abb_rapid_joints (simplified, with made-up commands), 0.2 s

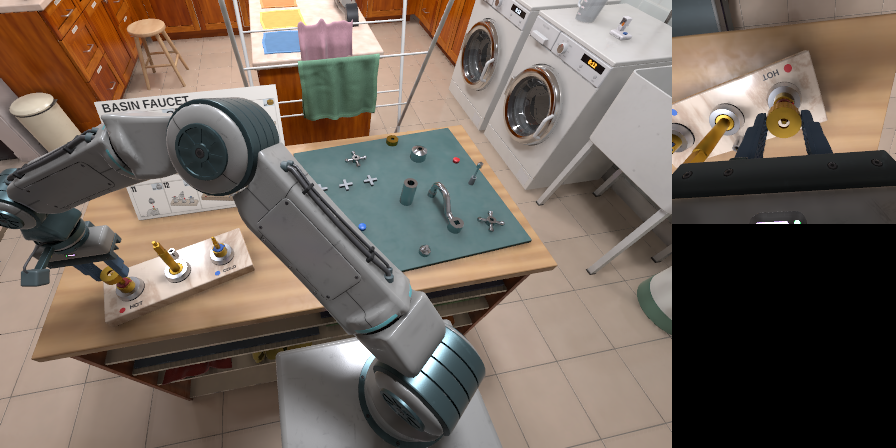R joints -36 50 40 75 -32 66 -100, 373 528 115, -1 0 -100, 1 100 0, 38. Torso joints 540. Base. Camera -4 137 682, 58 -11 -80, -19 -98 0
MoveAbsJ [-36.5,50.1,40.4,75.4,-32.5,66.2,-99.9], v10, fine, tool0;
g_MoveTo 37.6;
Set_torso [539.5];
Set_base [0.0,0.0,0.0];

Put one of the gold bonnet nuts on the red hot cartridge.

MoveAbsJ [-36.4,50.4,40.3,75.8,-32.5,65.6,-99.9], v30, fine, tool0;
g_MoveTo 27.7;
